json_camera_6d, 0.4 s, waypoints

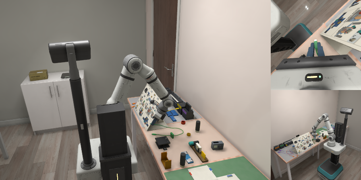R 130 241 1461, -38 75 53, 43 -37 83, 11. Base. Camera 900, -3 -92 -39
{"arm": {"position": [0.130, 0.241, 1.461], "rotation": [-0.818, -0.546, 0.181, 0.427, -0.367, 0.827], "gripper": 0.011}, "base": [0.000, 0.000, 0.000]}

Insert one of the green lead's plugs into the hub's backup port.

{"arm": {"position": [0.168, 0.103, 1.416], "rotation": [-0.689, -0.649, 0.322, 0.633, -0.322, 0.704], "gripper": 0.000}, "base": [0.000, 0.000, 0.000]}
